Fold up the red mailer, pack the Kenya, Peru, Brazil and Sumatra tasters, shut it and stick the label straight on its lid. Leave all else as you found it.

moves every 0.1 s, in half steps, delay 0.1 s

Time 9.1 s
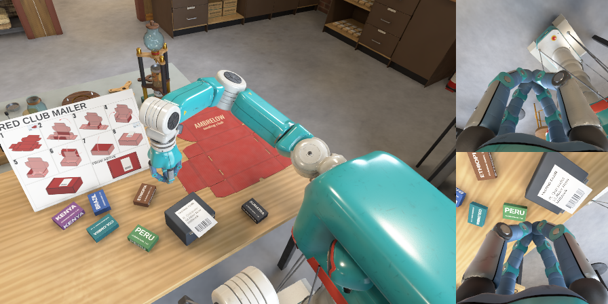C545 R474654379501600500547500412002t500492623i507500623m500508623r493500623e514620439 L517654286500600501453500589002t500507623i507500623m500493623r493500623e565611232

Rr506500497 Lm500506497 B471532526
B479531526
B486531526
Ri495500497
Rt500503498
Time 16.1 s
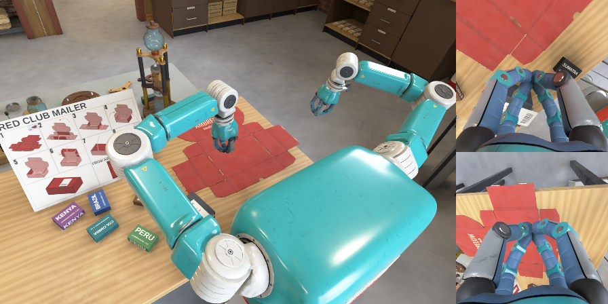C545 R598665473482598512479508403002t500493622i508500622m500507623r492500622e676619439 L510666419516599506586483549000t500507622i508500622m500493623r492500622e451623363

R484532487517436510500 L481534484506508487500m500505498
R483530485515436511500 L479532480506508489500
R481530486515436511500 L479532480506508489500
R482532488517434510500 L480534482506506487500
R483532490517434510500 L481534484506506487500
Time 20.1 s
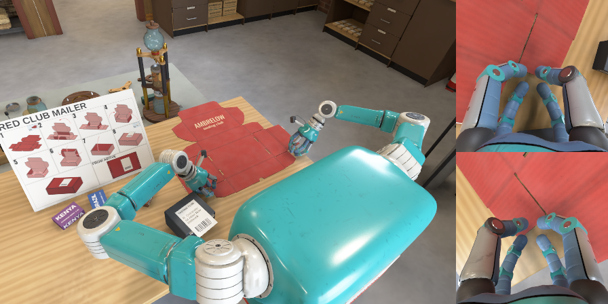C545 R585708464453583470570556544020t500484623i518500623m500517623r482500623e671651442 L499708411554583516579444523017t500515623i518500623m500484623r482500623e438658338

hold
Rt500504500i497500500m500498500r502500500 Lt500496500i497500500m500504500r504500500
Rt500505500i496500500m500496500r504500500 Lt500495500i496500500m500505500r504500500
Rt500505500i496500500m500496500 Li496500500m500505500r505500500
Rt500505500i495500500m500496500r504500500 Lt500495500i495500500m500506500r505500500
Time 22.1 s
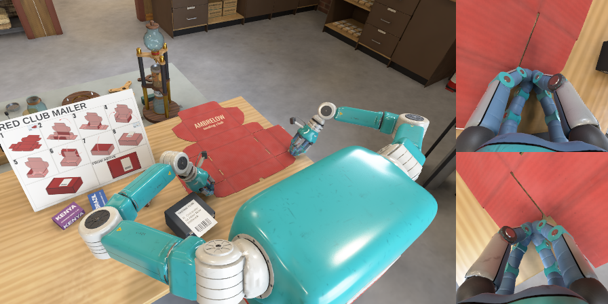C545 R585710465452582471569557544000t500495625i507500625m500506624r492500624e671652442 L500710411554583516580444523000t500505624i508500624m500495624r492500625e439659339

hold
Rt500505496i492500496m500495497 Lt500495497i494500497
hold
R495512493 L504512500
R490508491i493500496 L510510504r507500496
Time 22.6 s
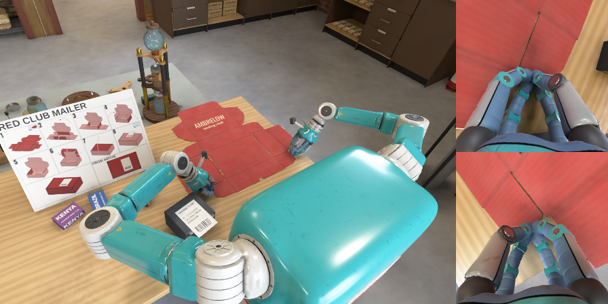C545 R585710465452583470570557544000t500494624i508500624m500505623r492500624e671652442 L500710411554583515580444523000t500505624i508500624m500495624r492500625e439659339

R484506487m500496497 L516508507m500506496
R481504484 L521506509t500495497i495500497
R477504481r506500497 L524504512i496500498
R477504481t500505497i494500497 L526502511
R481504484t500506497 L523504510m500509498
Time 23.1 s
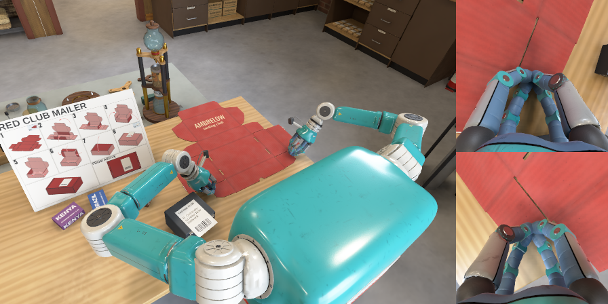C545 R583709463453584471571555545002t500494623i508500624m500510623r492500623e670652443 L501709412553584515580445524000t500505624i508500623m500492624r492500624e440659341

Rr505500497 Lt500496497i495500497
Ri494500497m500489497 Lm500511497
Lr506500496
Rt500505497 Li496500498m500511496
R487504488 L518504508t500496498r506500497
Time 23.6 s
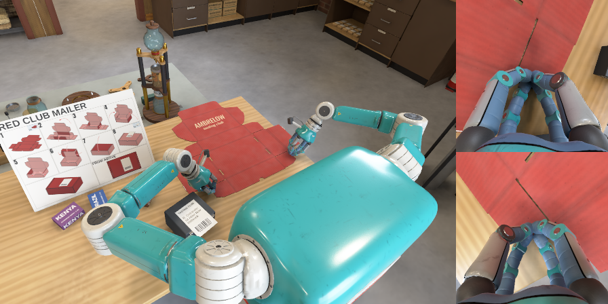C545 R583709463454584472571554545004t500495623i508500624m500512624r492500623e670652443 L501709412552584515580446525001t500505623i508500623m500491626r492500624e440658341

R487500488i495500497 L516498507
R489496489493498509500 L515494505504502490500
R490492491491498514500m500487495r505500497 L513490506507502484500m500512495r506500497
R492490490487500520500 L510488504507500475500m500514494r505500497
R493488492483500526500r504500497 L510484504510500470500m500516493
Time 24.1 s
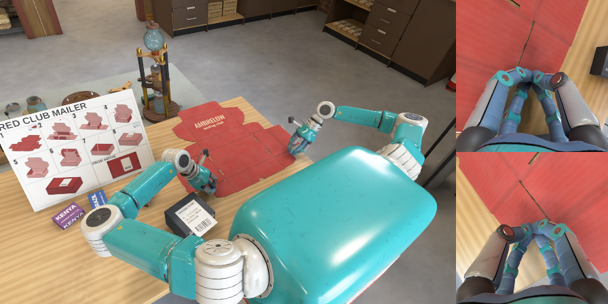C545 R583707463449580468568560543008t500495623i508500623m500516627r492500623e671652442 L501707413558580516577440523005t500506623i508500623m500487629r492500624e439660338

R493484492481500529500r504500498 L510482504511500468500t500497498
R490482491483500528500t500504497i495500497 L513480506512500470500
R487482488 L517480506
R481480484495498509500i496500498 L523478508504502490500i497500498
R473478481i496500498 L529474514
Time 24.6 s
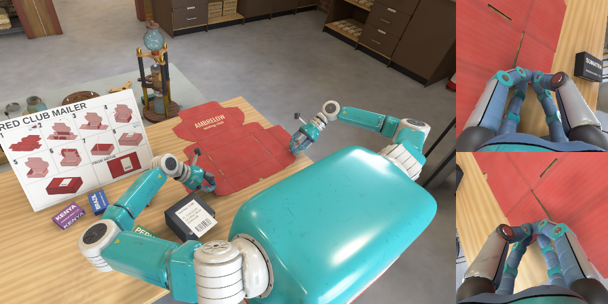C545 R583703463437567460557574535011t500495623i508500623m500519628r492500623e673655440 L501703413572567521564425520010t500506623i508500623m500483630r492500623e439664334

R467478477r504500498 L537474517t500497498m500521490
R458480470t500503498 L548474524505502496500
R447486465497498503500 L558480531504502499500r504500497
R450488473505500491500t500503498m500494498 L555486530498500512500t500497498m500511494
R454474471513502480500 L545476525494500524500
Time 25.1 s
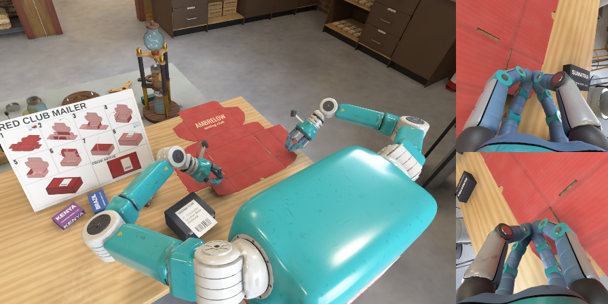C545 R575698458438567460557574536000t500494623i509500624m500505623r491500623e670653443 L510697418571568520565426519000t500506623i509500623m500494625r492500623e442661343

R452480465516502476500 L549482526493500526500r505500498
R448494467513500480500 L554494532493500525500
R448508467509500486500 L554508532495500519500
R453516469507500491500 L548518528498500512500
R464524474 L539526521500500506500
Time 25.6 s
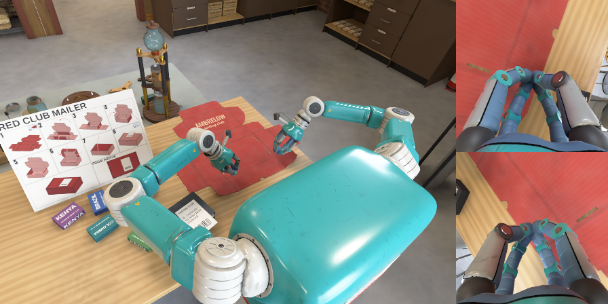C545 R561697449452582469569557544000t500494623i509500624m500505623r491500623e657653451 L523697426555582515579443523000t500506622i509500623m500495625r491500623e452653360

R471532481 L528530517
R482542488 L519540510
R493546492 L510546504
R498530494 L504528500
R499502498500500500500 L502504499
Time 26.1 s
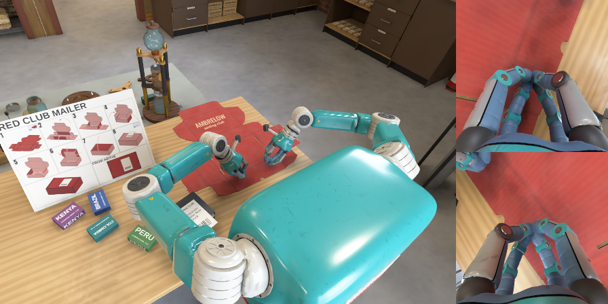C545 R556708445453583470570556544000t500494623i509500624m500505623r491500623e653660450 L529707430554583515580444523000t500506622i509500623m500495625r491500623e458658363

R500472500 L499472498
R503446501 L499446498
R502436499 L499436498
R505436502t500504498m500495497 L494436496500498500500
R527440526500504500500 L464440486500490500500
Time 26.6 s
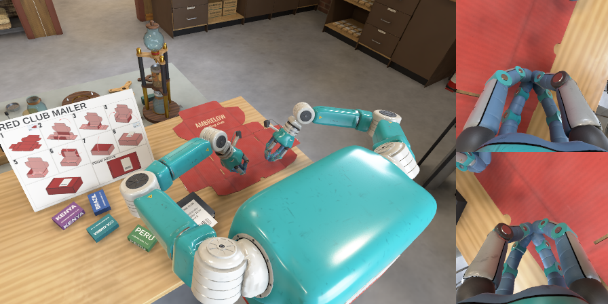C545 R556697446453583470570556544000t500494623i509500624m500505623r491500623e654654452 L529697430554583516580444523000t500506622i509500623m500495625r491500623e455652364

R550448549500506500500i496500498r504500498 L435448477500484500500m500507495r504500497
R553456567500506500500t500500499i500500499m500499499r501500499 L417456481499480498500t500500499i500500499m500503497r501500499
R543466580500506500500t500493500i507500500m500505500r494500500 L412466496499480498500t500507500i506500500m500495498r494500500
R523484590499506498500t500488500i511500500m500510500r490500500 L412484518500480500500t500512500i510500501m500490499r490500501
R506498595500506500500t500490500i511500500 L413498537498478501500i509500501r490500501
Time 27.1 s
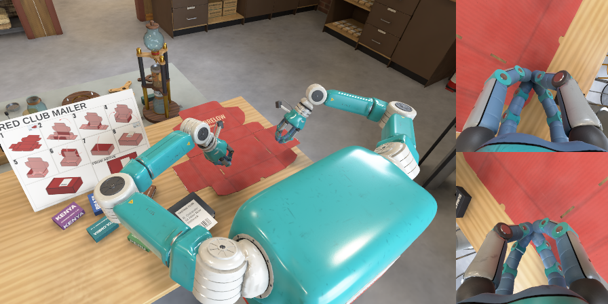C545 R567686463451583472572556540003t500491622i512500623m500507623r489500623e659646451 L509685427551583525574444536002t500509622i511500622m500493623r489500623e443646352

R494508597500506500500i507500500 L418508548498480501500t500506501i506500501r494500501
R489512597502506499500t500503500i498500500m500496500r502500500 L419510552501480502500t500498501i498500501m500504501r503500500
R489514595502508499500t500503500i498500500m500496500r503500500 L420512553501480502500t500498500i497500500m500504500
R488518593502508499500i497500500 L422516553500478500500t500496500i496500500m500505500
R487534587500508500500t500503500i496500500m500495500r504500500 L431530549500478500500t500496500i495500499m500506499r505500499
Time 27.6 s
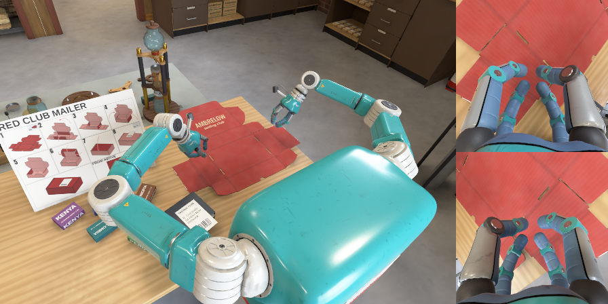C545 R564689490449583475574556536012t500486623i517500623m500511623r484500623e645650457 L485688441545583533566444550013t500515623i516500624m500489624r485500624e444646354

R486550579500508500500i496500500r504500500 L439548546503480501500i495500500r505500500
R486566566502506499500t500503501i496500500m500495500r504500500 L449566540501480502500t500496500i495500500m500505500r505500500
R484570552502506499500t500503501i495500500m500495500r505500500 L465570531501480502500t500496500i495500500m500505500r505500500
R492544529t500504500i495500500m500495500r505500500 L483546517t500496500i494500500r506500500
R499514509t500505500i495500500r505500500 L495514504t500495500i494500499r507500499
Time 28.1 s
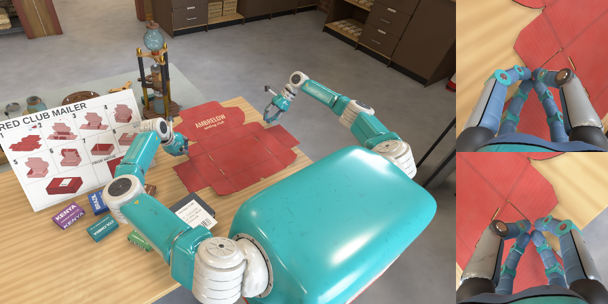C545 R559705508448582477576557532003t500489623i512500624m500506624r489500624e625655459 L471704452538583541555444562002t500509623i510500624m500494624r490500624e450653358

R503498501502502499500t500505500i494500500r506500500 L501496497500498500500t500495500i493500499
Rt500505500i493500499m500498499r507500499 Lt500495500
Rt500505500i492500499 Lt500496498i491500496m500508496r510500495
R502498499500504500500t500505497i491500495m500492495r509500495 L502498499t500495497i490500495r511500495
R504506500500516500500t500506497i491500495r510500495 L507506501i490500495
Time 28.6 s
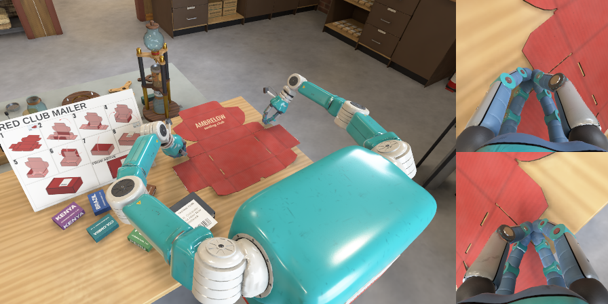C545 R559705509448583479577556531000t500494625i509500626m500506625r491500626e626655459 L471705453537583541555444562000t500506624i508500625m500494625r492500625e450653358

R505516502500526500500t500505497i492500495m500493496 L513518506i490500495m500508495r511500495
R504524500500518500500t500506497i491500495m500492496r510500495 L510524504r510500495
R501524497 L504524500
R499514496500502500500i491500496 L501514497i491500495m500508496
Rm500493496 L501508497r509500495
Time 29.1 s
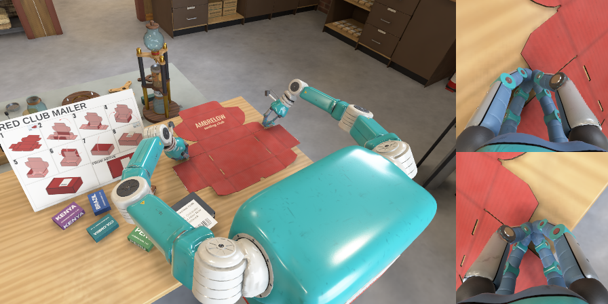C545 R559710509446583486580556521000t500494624i508500624m500505624r492500625e630657458 L473710454538583542555444562000t500506624i508500625m500495624r493500625e452656360

R499510498
Rt500505497i492500496r509500496 Lm500507496
L502508499
R493508494r508500496 L505506502r508500495
R488508492 L511506506
R485506489m500494496 L516504509t500496497i492500495m500506496
R482504488 L518504508i492500496r508500496
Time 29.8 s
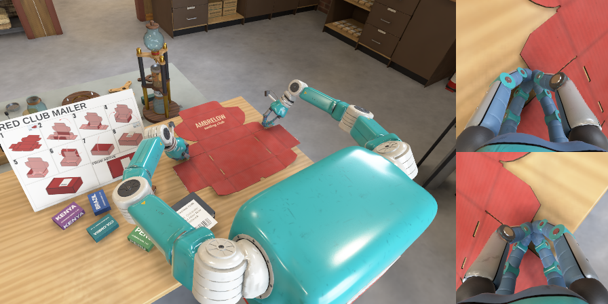C545 R558710509446583486581556520000t500494624i508500625m500505624r493500624e630658458 L474710454537583542555444562000t500506624i508500625m500495624r493500624e453655361

R479504485r507500496 L522504511
R476504484t500505497 L524502512i492500496r506500497
Rt500505497i493500496m500493496r505500498 Lt500496498
R483506490t500504497m500487499r506500497 L517506506i493500496m500510498r507500498
Lm500512499
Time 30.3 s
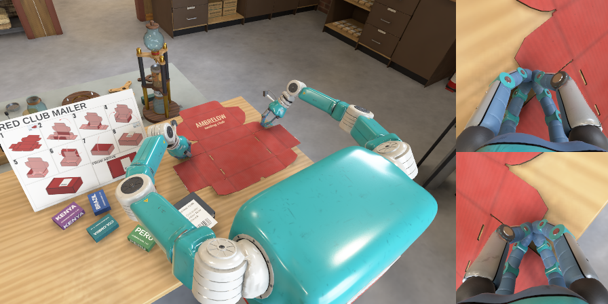C545 R557709508447584487581555520000t500494624i508500624m500508624r493500624e630657458 L475709456536583542555445563001t500507623i507500624m500492624r493500623e454655362

hold
R483512490498498505500m500488495r506500497 L517508506503502497500
R487510490494498517500 L517508506512502487500m500511496
R493506492490496530500 L516504502523502476500t500497498
R493500492489496537500 L516500502528502474500
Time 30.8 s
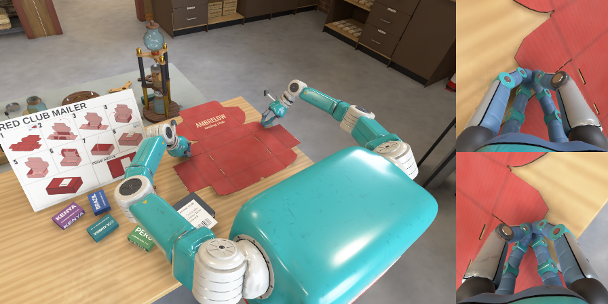C545 R557708508440579486577561519000t500494623i508500624m500506628r493500624e632660457 L475708455540579546552439559000t500507623i507500624m500494628r493500625e452658358

R491494493490498539500r505500497 L516494502528502474500
R490490491490498539500m500487494 L517488504528502474500i494500497
R489486489491498536500t500504498i494500497 L517484504526502474500r506500497
R487482488492498529500m500484493r505500497 L519480503522502478500
R481480486494498522500 L521478504517502483500m500516493
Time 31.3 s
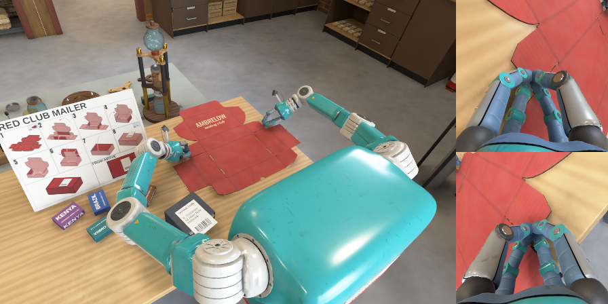C545 R558706508420556480554583514003t500494623i507500624m500510629r493500623e634666454 L474707455555556562537417542005t500507623i507500624m500489629r494500625e450669349

R477480486495496515500t500503498i495500497m500488491 L525478509513502488500m500515492r504500496
R474482483 L530476512m500512491
R468480480499498503500m500493493 L536474516499502498500t500497498
R470484480500498496500r505500497 L536478516494502502500
R470486480501498487500t500503498 L534482514490502508500t500497498
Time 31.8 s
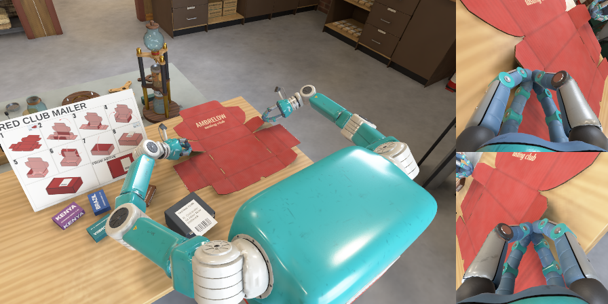C545 R556699507416551480549586513000t500494623i509500624m500504624r492500623e635665454 L476700456556551565534414538000t500507623i508500624m500496624r492500623e450667350

R468488480503498480500r504500498 L534488514486502512500i494500496m500505496
R469492482504498477500m500495497 L532490515482502514500r505500497
R474496484504496479500i495500496m500496497r503500498 L529494512483502516500m500505497r504500498
R489502494511490489500t500496500i502500499m500503500r496500501 L512500504491508516500t500504500i502500499m500497500r496500501
R503508503514484499500t500483501i515500500m500517501r482500502 L496504495503512514500t500516501i515500501m500483501r482500502
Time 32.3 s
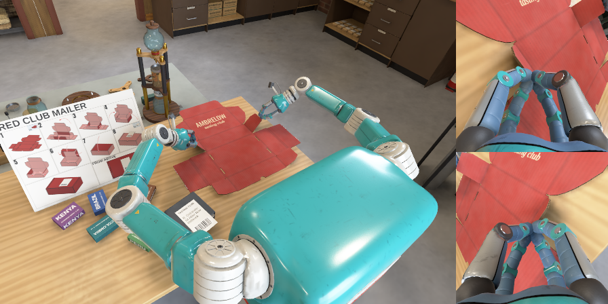C545 R552695504426565482563576518000t500494622i509500623m500504623r492500622e635659456 L481695459550565557545424548000t500507622i509500623m500495623r492500622e450657357

R513506510518482501500t500480500i523500500m500524500r473500502 L486504491510514513500t500520500i524500500m500475500r472500501
R515498511519482503500t500479500i521500500m500527501r472500502 L483498490512514514500t500521500i522500500m500474501
R518494512519482505500m500520500r484500500 L480494487513514516500t500512500i514500500m500481500r485500500
R520494513519482505500i506500500m500510500r494500500 L478494487511514517500m500492500r495500500
R521498515519482503500t500498500i501500500m500503500r501500500 L478498487510514515500i501500500m500498500r501500500
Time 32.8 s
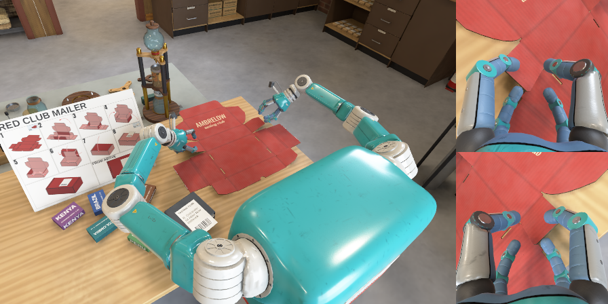C545 R556696508428566481556573540047t500470623i531500623m500530623r466500624e634658457 L476696456547567557561428534048t500530623i531500624m500469623r467500623e447657353

R519502514519482503500m500499500 L478500489512514514500
R516506513519482503500t500501501r503500500 L479506491512514514500m500501500
R513510512519482503500i499500500 L483510494512514514500t500499500i499500500
R506516510519482505500t500501500 L488516498512514514500m500501500r501500500
R500520506519482505500r501500500 L494520502510514515500r501500500
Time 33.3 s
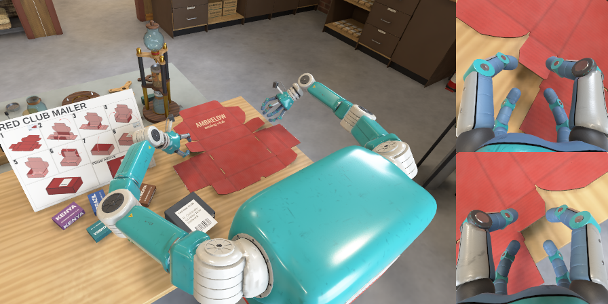C545 R560698512428567480544566561048t500469623i531500623m500531623r468500624e630658457 L470698455546567559574435517048t500531623i531500624m500469623r468500623e446659351

R499522503519482503500 L500520504510514515500
R496522501519484503500r501500500 L500520506512512514500i499500500r501500500
R494520500517484504500i499500500 L502520506512512514500r502500500
R494518500517484504500r502500500 L502520506512512514500
R496510500512490502500 L501512504506508509500r501500500
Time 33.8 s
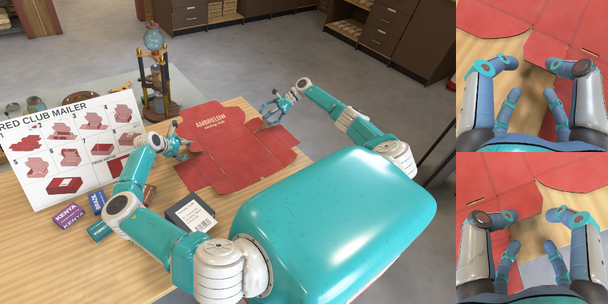C545 R558705513428567480530555578048t500470623i530500623m500531623r469500624e625659457 L470704456544567560584445500047t500530623i530500623m500470623r470500623e449662352

hold
hold
R501496497500500500500
R499498498 L502498499
R484498493 L509498507
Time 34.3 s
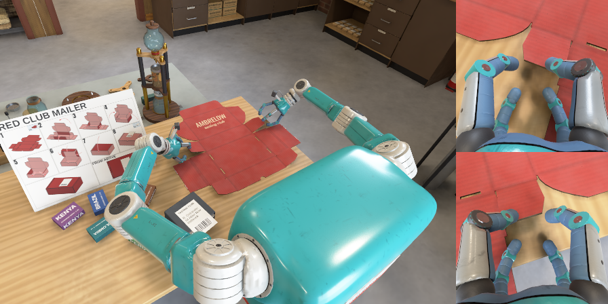C545 R558706513428567480527553581048t500470623i530500623m500531623r471500624e624660457 L470706457543567560585447498047t500530623i530500623m500470623r470500623e449662353

R469498487 L519498514
R468496485 L520498518
R474490483 L520496518
R479474485 L524494516
R482460488 L526488516
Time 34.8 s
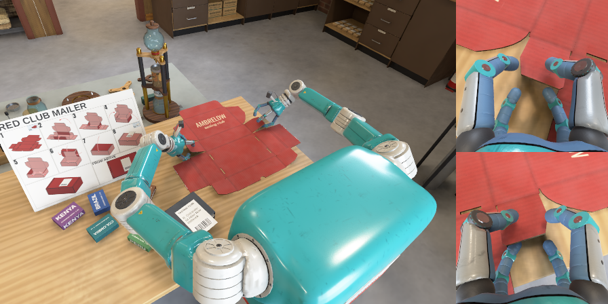C545 R551705510429567480527553581048t500470623i530500623m500531623r471500624e625661457 L475706461544567560585447498047t500530623i530500623m500470623r470500623e453662358

R480456487 L522476511
R472458483t500501500m500499500 L516462509
R462462476r500500499 L520456512
R456468470502500499500 L530456516501502502500
R451482468 L541462522
